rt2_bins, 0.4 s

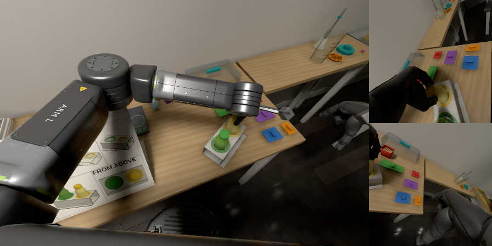R 383 -432 176, 0 0 -100, 100 0 0, 71, tips 16 -12 123, 15 104 124, 6 43 74, -9 41 66, -21 39 59. L 439 -165 134, 0 0 -100, -95 31 0, 26, tips 15 -26 124, 21 -67 126, 4 -68 125, -12 -60 122, -27 -63 109. Base. Camera 80 1 605, 57 4 -82, 6 -100 0

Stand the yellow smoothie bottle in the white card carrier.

0 128 128 128 128 128 128 65 128 128 128 128 128 128 128 128 128 128 128 128 128 128 128 127 128 127 128 128 128 224 128 128 128 128 128 128 128 128 128 128 128 128 128 128 128 128 128 128
